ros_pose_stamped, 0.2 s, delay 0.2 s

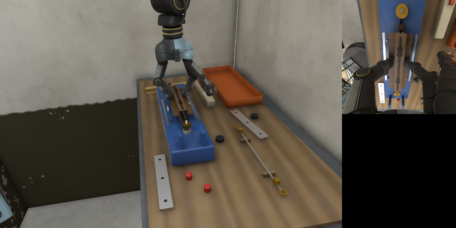R 684 21 124, 1 0 -100, 81 -59 1, 23, tips 0 -26 176, 30 102 173, 0 21 177, -30 101 174. Camera 194 -493 455, 57 65 -50, 72 -69 -7
pose: {position: {x: 0.6842, y: 0.0210, z: 0.1239}, orientation: {x: 0.891, y: 0.455, z: 0.004, w: 0.001}}
gripper: {position: 0.0232}
thumb: {thumb_x: 0.0000, thumb_y: -0.0256, thumb_z: 0.1761}
index: {index_x: 0.0303, index_y: 0.1017, index_z: 0.1732}
middle: {middle_x: 0.0000, middle_y: 0.0210, middle_z: 0.1775}
ring: {ring_x: -0.0303, ring_y: 0.1010, ring_z: 0.1738}

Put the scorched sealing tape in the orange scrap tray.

pose: {position: {x: 0.6890, y: 0.0206, z: 0.1278}, orientation: {x: 0.878, y: 0.478, z: 0.004, w: 0.001}}
gripper: {position: 0.0085}
thumb: {thumb_x: 0.0000, thumb_y: -0.0184, thumb_z: 0.1734}
index: {index_x: 0.0303, index_y: 0.0975, index_z: 0.1756}
middle: {middle_x: 0.0000, middle_y: 0.0131, middle_z: 0.1750}
ring: {ring_x: -0.0303, ring_y: 0.0940, ring_z: 0.1759}
